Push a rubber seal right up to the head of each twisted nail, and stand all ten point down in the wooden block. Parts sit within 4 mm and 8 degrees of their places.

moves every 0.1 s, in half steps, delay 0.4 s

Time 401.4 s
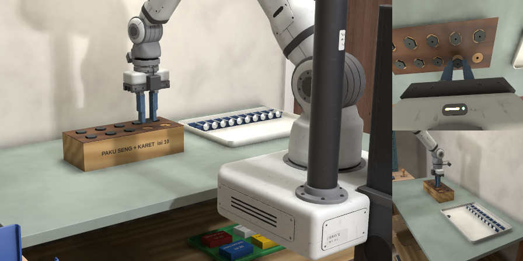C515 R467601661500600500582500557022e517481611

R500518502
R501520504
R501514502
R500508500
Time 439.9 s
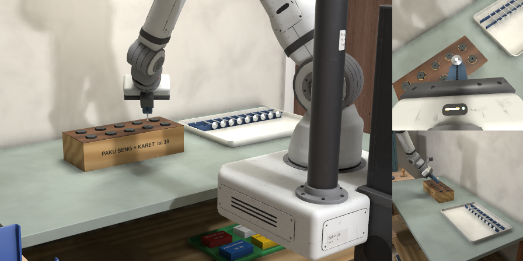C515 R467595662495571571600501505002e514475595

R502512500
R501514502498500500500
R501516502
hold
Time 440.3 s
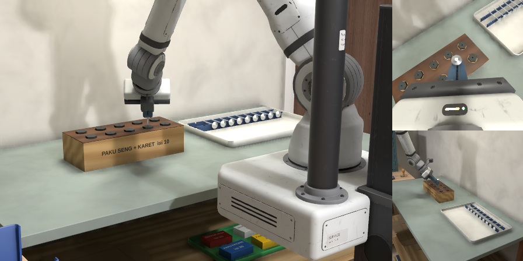C515 R467597662496571571600501505002e512477596

hold
hold
hold
hold
hold
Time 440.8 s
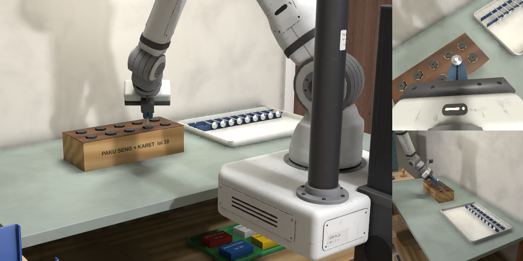C515 R467598662495570571600502505002e512477596

hold
hold
R500510500
R500504500499500498500
R500502500
R500500500
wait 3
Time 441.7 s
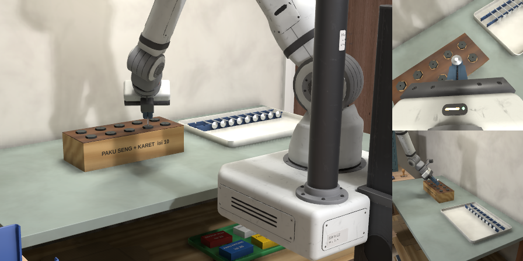C515 R467598662496570571600501505002e512477596

hold
hold
hold
hold
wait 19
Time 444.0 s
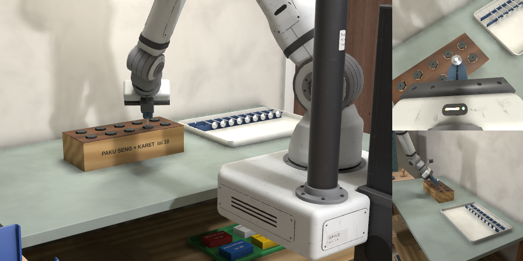C515 R467598662496571571600501505002e512477596

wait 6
R506500501
R509500504
R509500504
hold
R507498504
R507496504
hold
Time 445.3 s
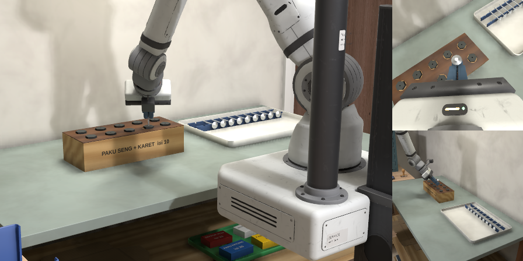C515 R468598663495571570600502506002e513476596

hold
R502502500
R498502500
R497502497
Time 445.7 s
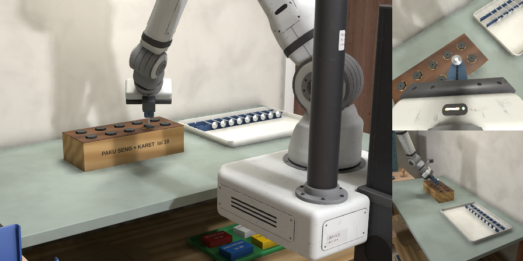C515 R468597663495571570600502506002e513476596

R497500497
R497498497
hold
hold
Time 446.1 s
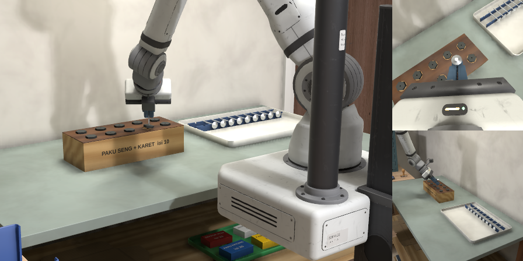C515 R468597663496571570600501505002e512476596

hold
R500488500
R500478502
R492474515
R480478530
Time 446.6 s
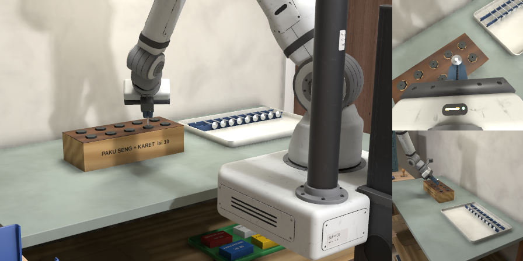C515 R467597662496571570600501505002e512476596

R468490546
R465500551
R474510537
R487514519
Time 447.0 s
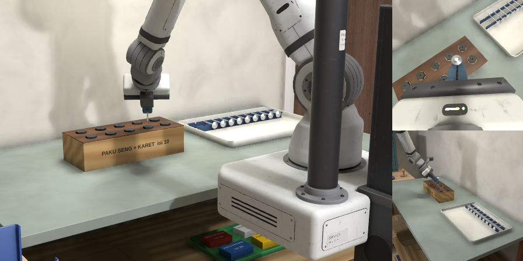C515 R466593664496571570600501505002e514475596

R497510505
hold
hold
hold
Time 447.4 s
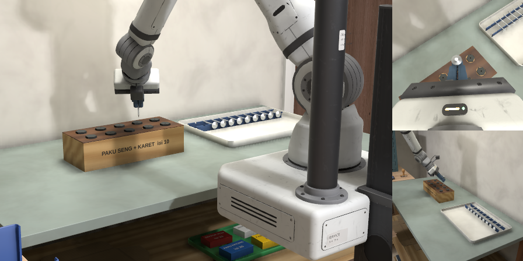C515 R460593673496571570600500505002e511479600

R499502498
R497504497
R496508499
R500512500
R500514500
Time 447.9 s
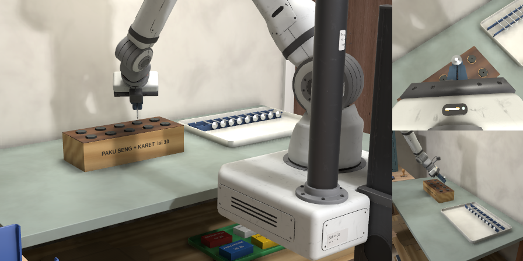C515 R460594673496571570600501505002e510480600

R500514500
R500514500
R502514500498500500500
R501516502
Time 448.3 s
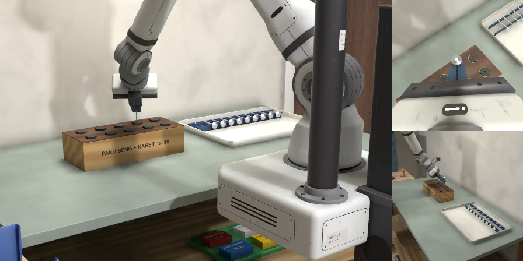C515 R459597673496571570600500505002e509481601

hold
hold
hold
hold
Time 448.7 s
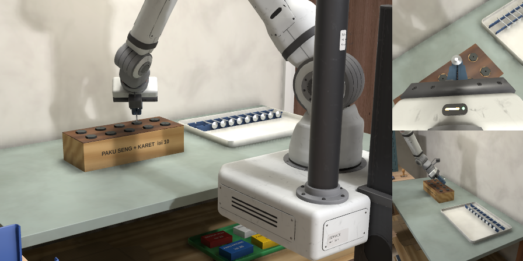C515 R459598673496570571600501505002e508482602

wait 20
R500508500498500500500
R500502500500500500513
R500500500
hold
hold
R500498498
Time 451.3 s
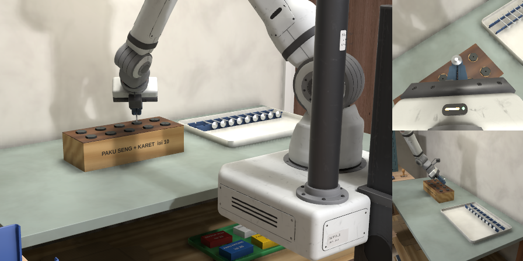C515 R459598673496570571600501505002e508482601

R501488488
R501478478500500500485
R503468470498500500500
R504464468494500499500
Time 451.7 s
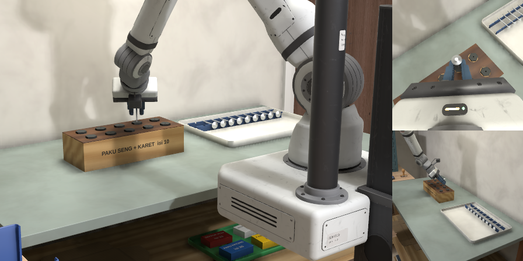C515 R459598673496570571600501505015e508481601

R502468476484500498500
R501474486472500497500
R501478496466500498500
R500480498463500499500
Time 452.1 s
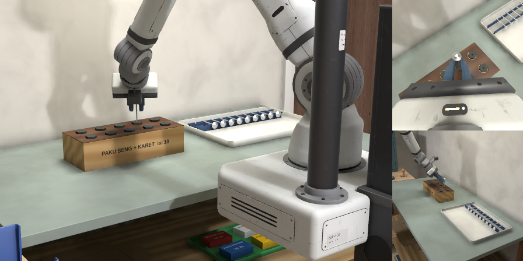C515 R460593668496571570600501505006e512477596

R499484504463500499500
R500488510464500497500
R499496514464500497500
R498502516464500497500
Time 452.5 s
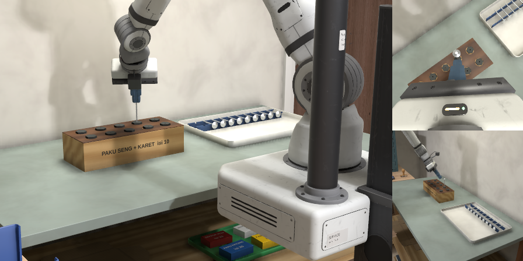C515 R460587666497584554600500505000e519473597

R498504516463500499500
R498504518465500499500
R498504516468498498500
R499504512471498499500
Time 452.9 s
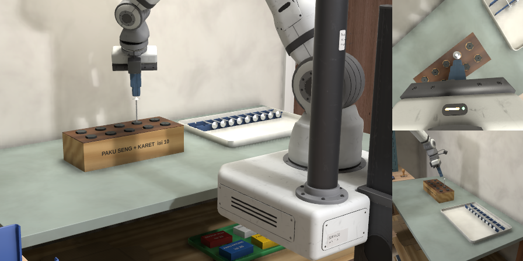C515 R460585668499595530600500505000e519476603

R500502508484500500500
hold
hold
R500500498500500500500
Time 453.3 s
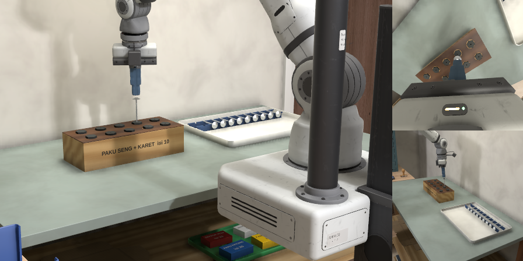C515 R459585672500600505600500506000e517482613

hold
R500504498
R501508496
R500514498
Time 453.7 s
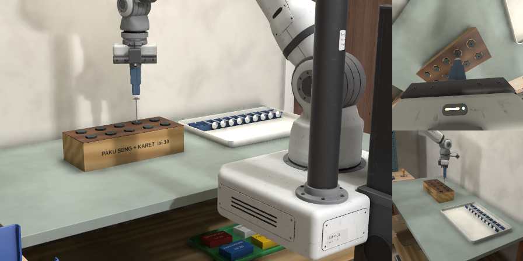C515 R459586672499600500600500506000e517482614

R500520500
R500524502
R500532500
R500536500499500498500
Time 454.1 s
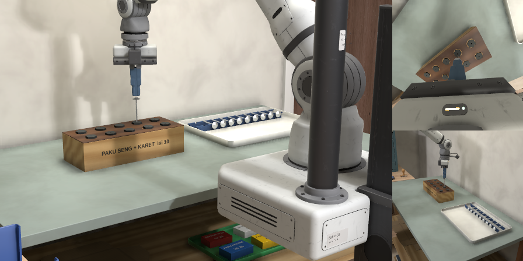C515 R459587672500600500600500506000e516483614

R500540500
R500542500
R502544499
R502544499
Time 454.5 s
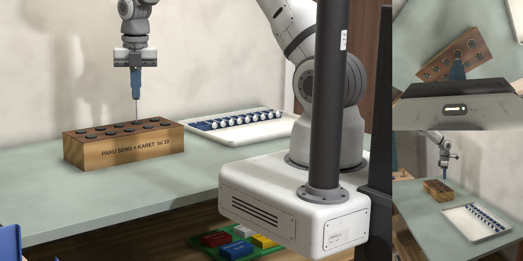C515 R459588672499600501600501506000e516483614

hold
hold
hold
hold
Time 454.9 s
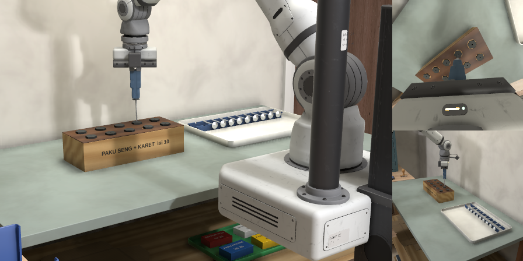C515 R459588672499600501600501506000e516483614

hold
hold
R500538500
R500542500
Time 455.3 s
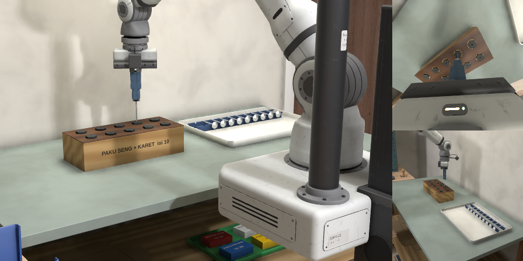C515 R459589672499600501600501506000e516484615

R500544500
R500546500
R502548500
R502548500
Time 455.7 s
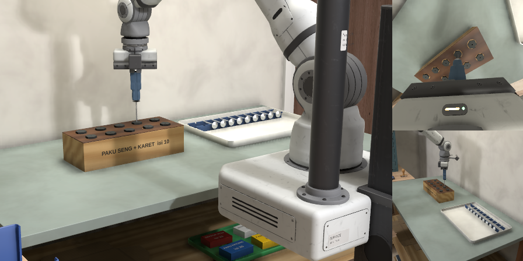C515 R459589672499600501600501506000e515484615

hold
R500544500
hold
hold
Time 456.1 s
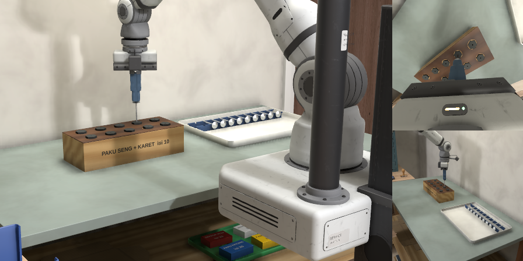C515 R459590672499600501600501506000e515484615

hold
hold
hold
hold
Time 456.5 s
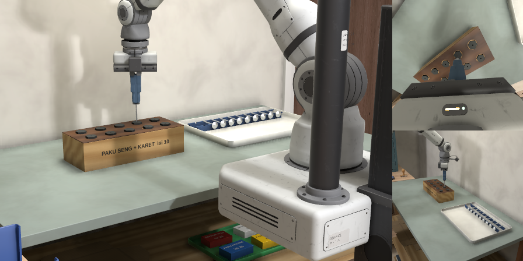C515 R459591672499600501600501506000e515484615

hold
hold
R500518500
R502500500499502498500
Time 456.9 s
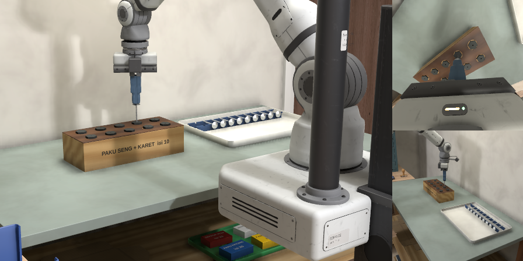C515 R459591672499600501600501506000e515485615

R501482502496512499500
R503466503493522502518
R511466507491530502500
R517476513489534501500
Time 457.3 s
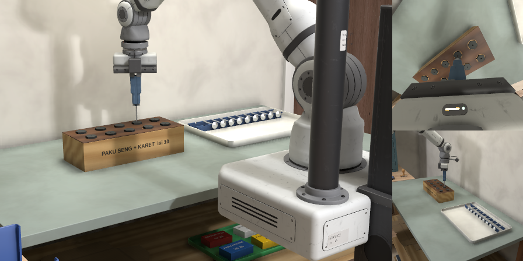C515 R459592672500600500600500505000e515485615

R522488520489536501500
R525496523489536501500
R527500523489536501500
R525500523491536504500
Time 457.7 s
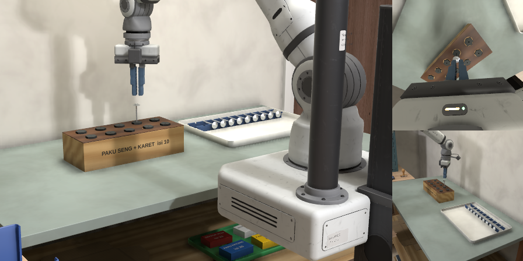C515 R461585674498600494599501484015e518483616

R525500525490536506500
R525500525490536506500
R523500524492536506500
R523500524492536506500
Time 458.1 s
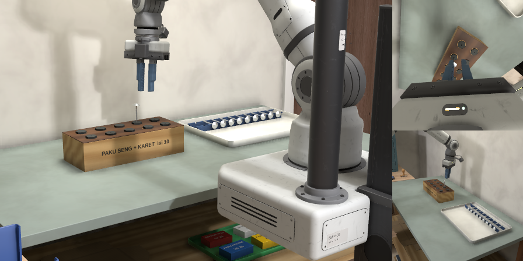C515 R467585679494599487591500458018e521484620

R525500523492536506500
R525502525492536508500
R522504526494536509500
R522504526494536509500
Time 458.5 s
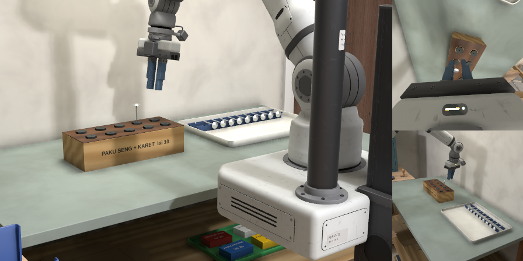C515 R472584684485597483576501435018e526485624

R522504526496536509500
R524506527496536509500
R524508527496536509500
R522508526496536509500
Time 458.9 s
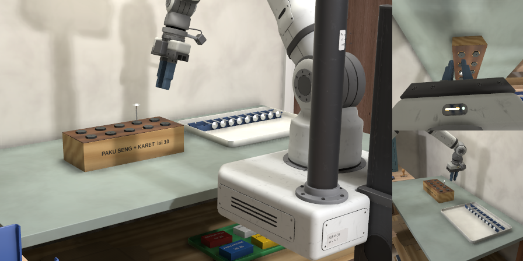C515 R477585690474595483556501417018e531485627

R522508526498536510500
R522508526499536512500
R524512527499536512500
R522514528500536510500
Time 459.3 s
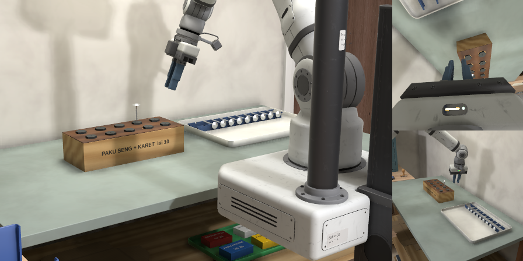C515 R482587696464593488531500405018e535484629

R522514528500536510500
R522512528500536510500
R524514527501536511500
R524514529503538511500
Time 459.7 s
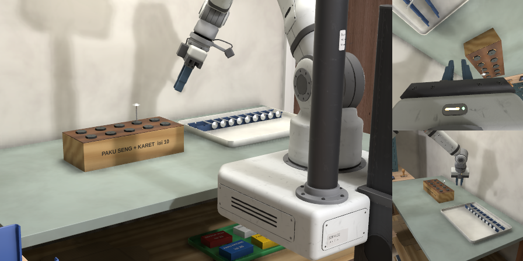C515 R487589702454589499504501400018e540484630

R524514529503538511500
R524514529504536509500
R524514529504536509500
R524514529504536509500
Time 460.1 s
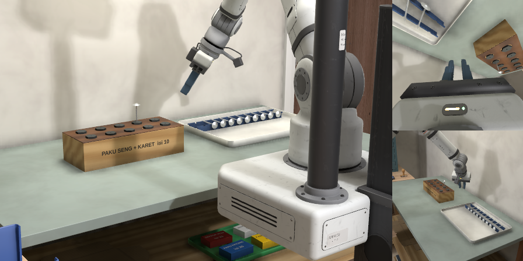C515 R492592708449585513477501403018e543484631

R526514529506536510500
R526514529508536508500
R524514527508536508500
R524516527508536508500
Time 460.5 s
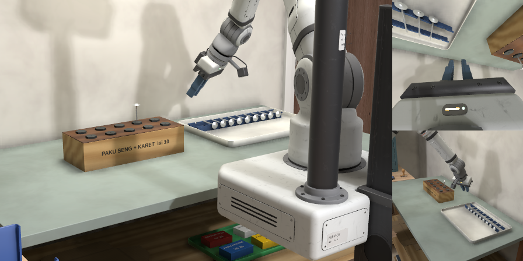C515 R497595714448580529451500413018e545484632

R524520527508536508500
R523524524507534506500
R521534522505526505500
R518546519503516503500
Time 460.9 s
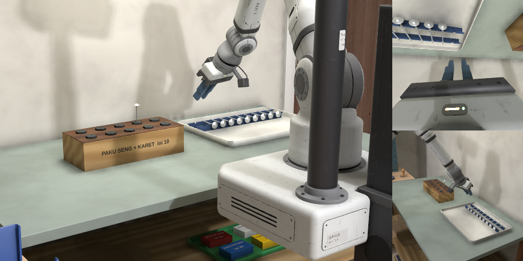C515 R503598720453575547430501429018e546485633

R513548514
R506540508502502500500
R503524503
hold
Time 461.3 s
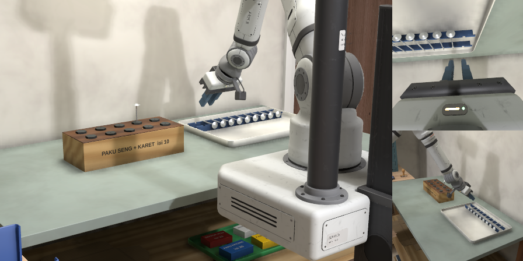C515 R507606725461572558417500444018e544489637

hold
hold
hold
R500516498
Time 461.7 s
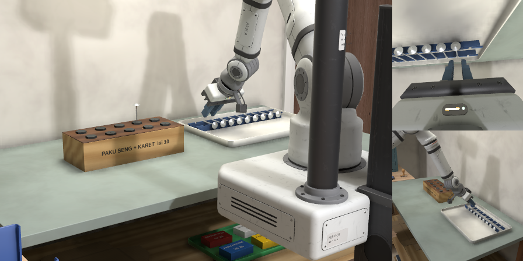C515 R508612726461571559417500444018e544493641

R500532498
R500534500
R500524500
R500514500
R500508500
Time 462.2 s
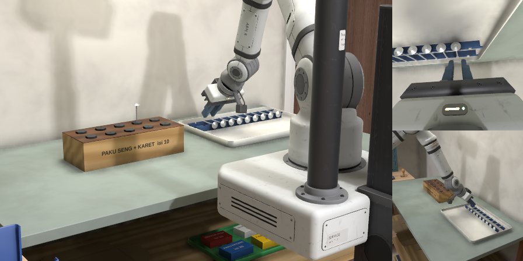C515 R508614726461571559417500444018e544495642

hold
hold
R500500498500500500482
hold
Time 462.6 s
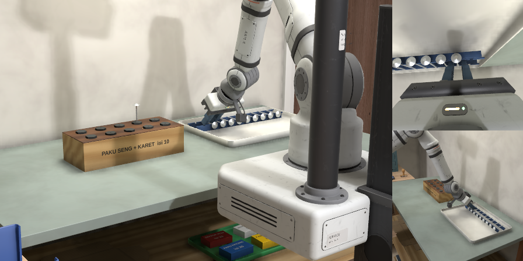C515 R508619726461571559417500444018e543498644

hold
hold
hold
hold
hold
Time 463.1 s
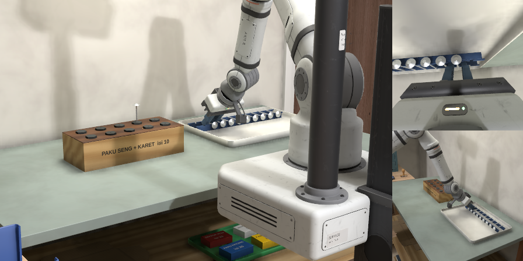C515 R508619726461571559417500444010e543498644

hold
R500486500
R500472500498498500500
R499468498495488497500
R497468497492480492500
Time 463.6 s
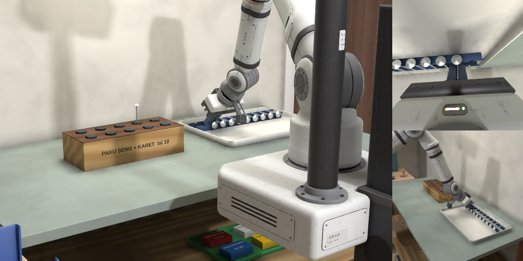C515 R508619726461571559417500444002e543498644

R499472496490476489500
R499472496490476489500
R500472494488474489500
R500470494486472488500
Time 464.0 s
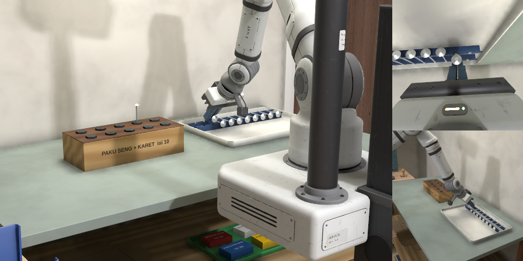C515 R508613725459574553422501438002e545494642

R502468492487470486500
R504466493487468484500
R504466493488468483500
R504466493490468483500
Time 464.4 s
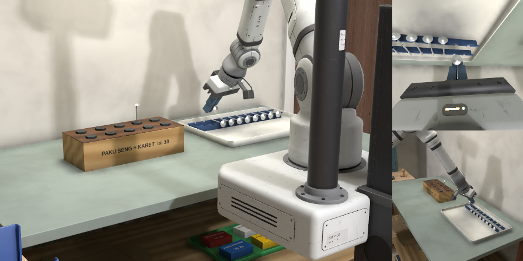C515 R507607724456581538435501424002e547491640

R501466494492468482500
R501464494494468482500
R500464492494470482500
R499464489494470482500
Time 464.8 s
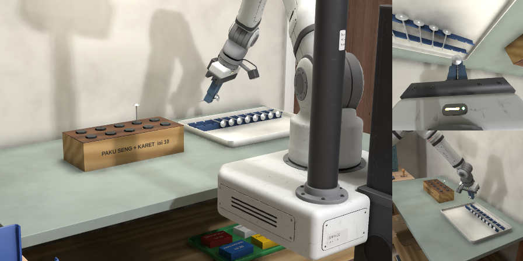C515 R508599723459589521455501411002e547490639

R497466487494468482500
R496468484495468480500
R492470483497468481500
R488472481501468482500
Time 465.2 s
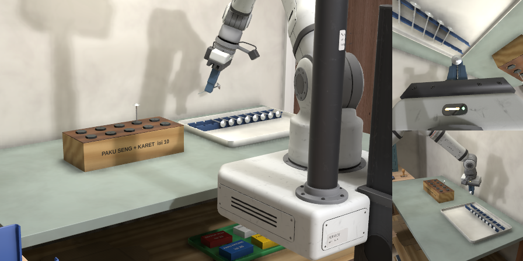C515 R508592721469595509477501403002e546489638

R485476478502470482500
R484480473502470482500
R482486473501468480500
R480490472501468480500
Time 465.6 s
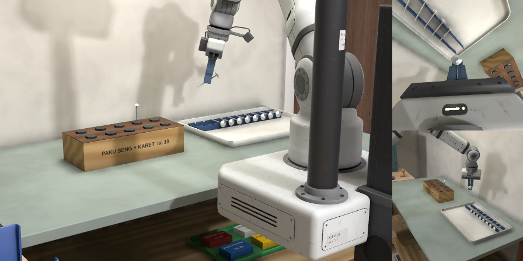C515 R507585718482598501501501400002e542489636

R480492472502468482500
R482496473504470483500
R480498472508470484500
R478500474510468484500
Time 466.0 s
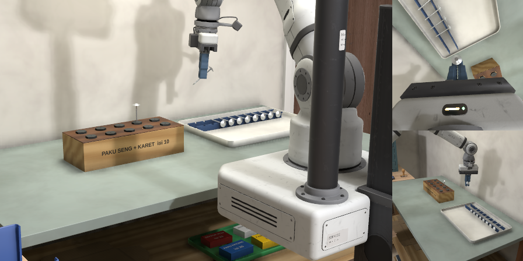C515 R503582712496600500524501403002e537487632

R480498474510468484500
R479498476510468484500
R477498476510468484500
R478498474510470484500
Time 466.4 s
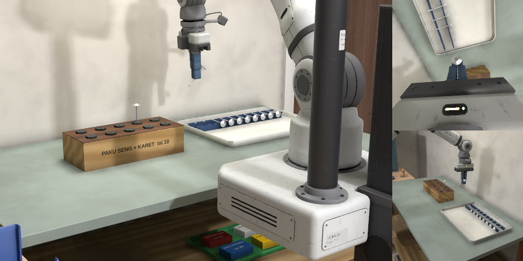C515 R498582706508599506547501412002e532484627

R477498476512470484500
R477498476514470487500
R477498478515468489500
R477498476515468489500
